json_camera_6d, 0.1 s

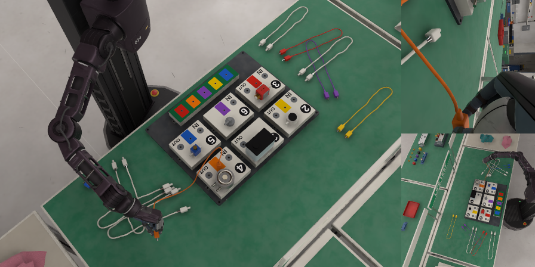R -147 326 1406, 16 90 41, 98 -19 3, 4, tips 13 27 104, 13 51 105, 5 37 54, -8 34 48, -18 35 43. Base. Camera 1486, -5 -44 -90
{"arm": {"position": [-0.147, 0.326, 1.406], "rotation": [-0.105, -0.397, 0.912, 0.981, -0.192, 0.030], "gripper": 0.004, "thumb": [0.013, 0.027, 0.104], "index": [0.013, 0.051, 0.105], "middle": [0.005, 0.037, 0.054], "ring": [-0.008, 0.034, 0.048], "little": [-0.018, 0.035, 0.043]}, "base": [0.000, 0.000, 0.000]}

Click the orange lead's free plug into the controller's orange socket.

{"arm": {"position": [-0.132, 0.302, 1.361], "rotation": [-0.133, -0.453, 0.881, 0.975, -0.218, 0.035], "gripper": 0.000, "thumb": [0.014, 0.039, 0.100], "index": [0.015, 0.039, 0.101], "middle": [0.005, 0.037, 0.054], "ring": [-0.008, 0.034, 0.047], "little": [-0.018, 0.035, 0.043]}, "base": [0.000, 0.000, 0.000]}
